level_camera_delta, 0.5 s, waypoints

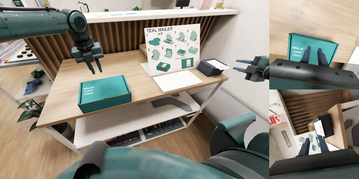R 566 281 486, -10 31 94, 3 95 -31, 30. L -184 271 415, 6 99 14, 95 -10 31, 24. Base. Head -18 44. Camera 1237, 0 69 72, 100 0 0

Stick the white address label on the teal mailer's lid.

R505551530530501502500 L500500501 B500500500
